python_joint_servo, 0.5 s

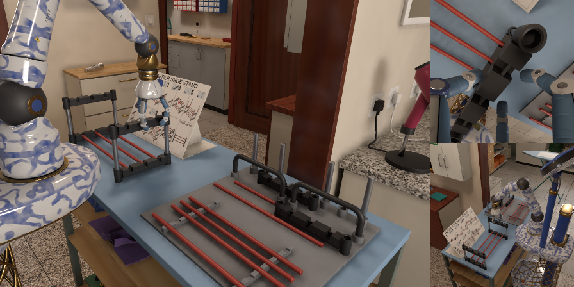R joints -26 19 -19 118 10 44 87, 442 69 984, 0 1 -100, 8 -100 -1, 59, tips 0 -39 146, 32 19 146, -31 18 147. Torso joints 579. Base. Camera -102 -852 1366, 62 68 -40, 74 -67 2
arm.servo_j([-0.453, 0.338, -0.323, 2.066, 0.167, 0.764, 1.518])
arm.gripper.move(0.059)
arm.move_thumb(0.000, -0.039, 0.146)
arm.move_index(0.032, 0.019, 0.146)
arm.move_middle(-0.031, 0.018, 0.147)
torso.move(0.579)
base.move(0.000, 0.000, 0.000)

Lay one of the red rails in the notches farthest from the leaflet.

arm.servo_j([-0.447, 0.261, -0.341, 2.047, 0.133, 0.846, 1.504])
arm.gripper.move(0.041)
arm.move_thumb(0.000, -0.027, 0.146)
arm.move_index(0.023, 0.014, 0.147)
arm.move_middle(-0.022, 0.012, 0.147)
